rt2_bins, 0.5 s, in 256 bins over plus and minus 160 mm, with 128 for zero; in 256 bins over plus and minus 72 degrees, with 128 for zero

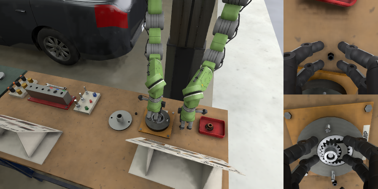R 528 -86 59, 0 0 -100, -100 7 0, 40, tips 18 -28 146, 18 28 146, -18 29 147, -18 -29 147. L 526 81 38, 0 0 -100, 99 16 -1, 22, tips 18 19 147, 18 -19 147, -18 -19 147, -18 19 147. Base. Camera 1067 32 885, -61 -21 -76, -28 96 -4

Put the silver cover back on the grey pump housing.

0 142 74 145 128 128 130 175 128 128 128 128 128 128 128 126 128 128 129 128 128 128 128 128 128 128 210 128 128 128 128 128 128 128 128 128 128 128 128 128 128 128
